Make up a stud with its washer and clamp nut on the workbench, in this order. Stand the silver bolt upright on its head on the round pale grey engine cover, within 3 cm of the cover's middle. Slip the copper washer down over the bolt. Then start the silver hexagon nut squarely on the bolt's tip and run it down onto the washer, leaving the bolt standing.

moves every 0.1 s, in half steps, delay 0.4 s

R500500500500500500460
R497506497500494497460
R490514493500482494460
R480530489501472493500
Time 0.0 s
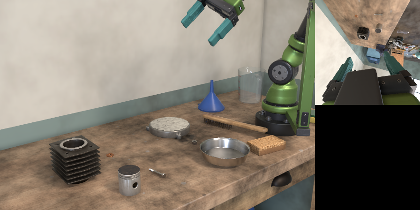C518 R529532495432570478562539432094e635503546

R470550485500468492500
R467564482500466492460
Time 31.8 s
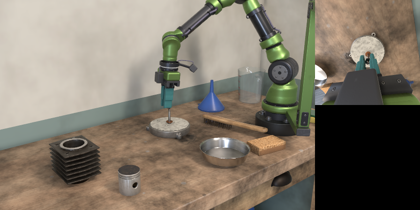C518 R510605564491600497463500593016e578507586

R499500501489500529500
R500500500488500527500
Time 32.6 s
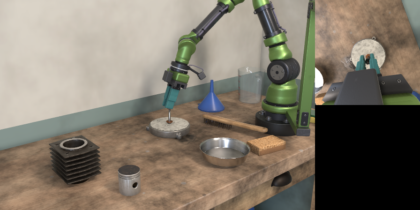C518 R510605564468594487463500593016e588503587

R497510500500518500500
R497518500500526500500
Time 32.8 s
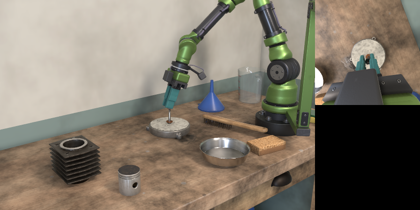C518 R510605564468594487463500593016e588503587

R499522501500532500500
R500524503500536500500
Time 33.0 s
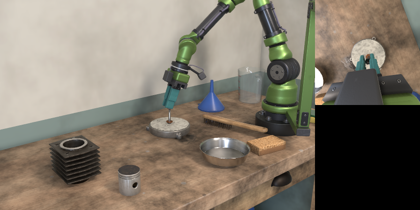C518 R510606564468594487464500593016e588503586

R500526503500536500500
R500526503500536500500
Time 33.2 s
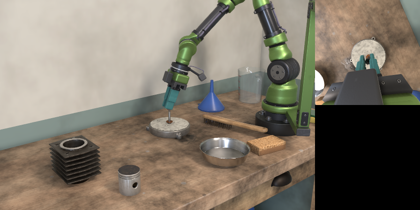C518 R510607564467594490472500596016e586503584

R500524503500538500500
R500520503501538501500
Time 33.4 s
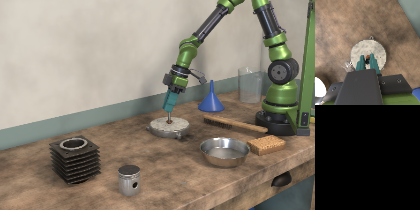C518 R510610565466594494484500599016e584503581

R502516504500536500500
R503512503500528500500
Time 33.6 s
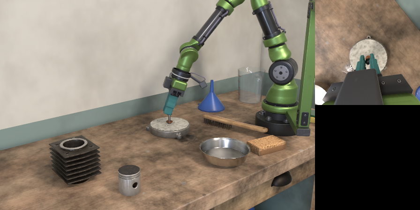C518 R510613565466594499498500600016e582503577

R501510501500520500500
R500506500500510500500
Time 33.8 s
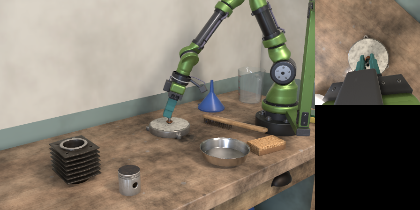C518 R510615565466594504512500599016e580504573

R500500500500504500500
R500500500
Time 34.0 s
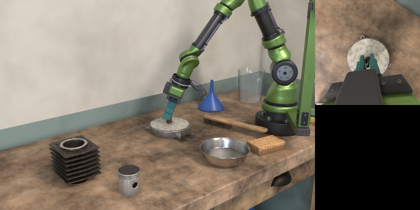C518 R510617566467594508525500597016e579504571

hold
R499500499500500500524
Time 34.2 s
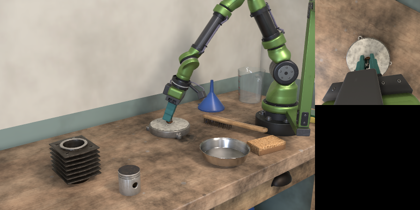C518 R510618566467594511531500595016e578504569

hold
R500500500
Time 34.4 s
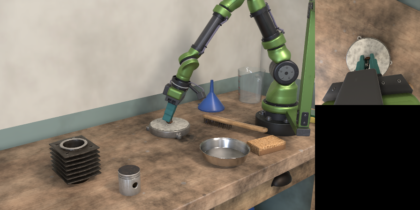C518 R510618566467594511532500595016e578504569

hold
hold
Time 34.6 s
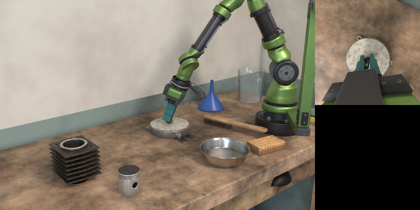C518 R510618566467594511532500595016e578504569

hold
hold
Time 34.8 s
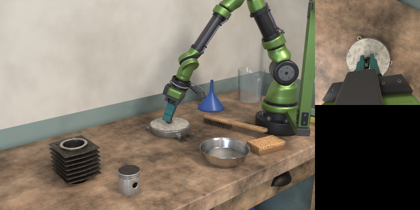C518 R510618566467594511532500595024e578504569

hold
R504486498500494500540
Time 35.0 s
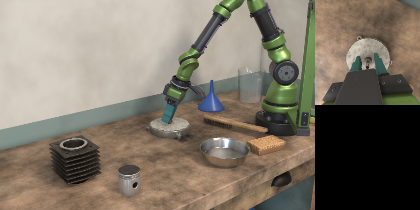C518 R510618566467594511532500595040e578504569

R510468496500486500500
R518442493500484500500
R525422491500482500500
R527410490500480500500
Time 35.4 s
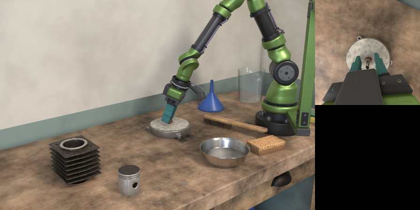C518 R510617566467594511531500595040e580504570

R527412490499480499500
R520434491499482499500
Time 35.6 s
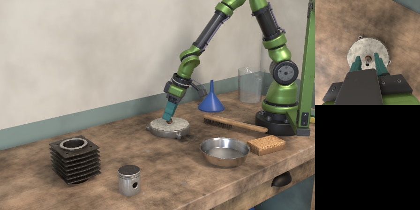C518 R512613565467594509525500597046e585501571

R511460494500486500500
R504480496501492499500
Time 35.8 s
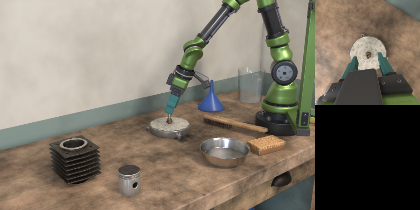C518 R515603564466594507518500598074e595498571

hold
R500500500
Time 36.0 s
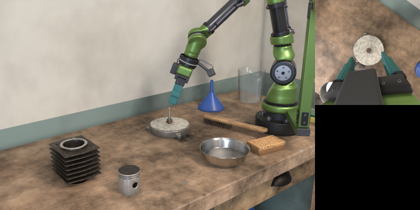C518 R517594563465594504511500599080e603497569

hold
hold
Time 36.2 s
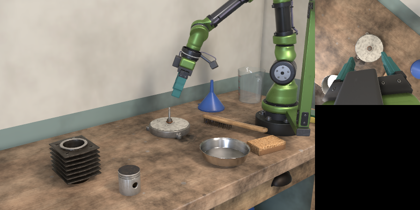C518 R518591562465594502507500600080e605497568

hold
hold
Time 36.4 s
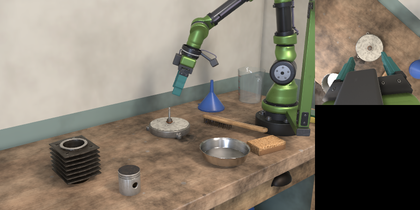C518 R518590562466594502506500600080e605497568

hold
hold
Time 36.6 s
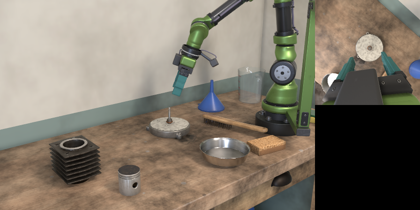C518 R518590562466594502506500600080e605497568

hold
hold
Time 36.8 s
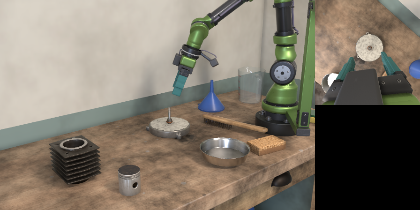C518 R518590562466594502506500600080e605497568

hold
hold
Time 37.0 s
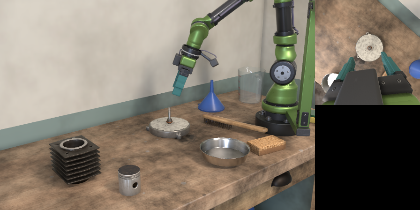C518 R518590562466594502506500600080e605497568

hold
hold
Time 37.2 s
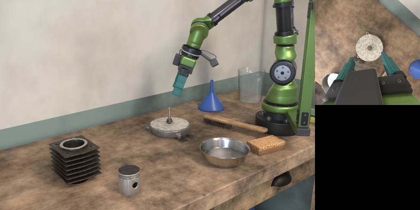C518 R518590562466594502506500600080e605497568

done
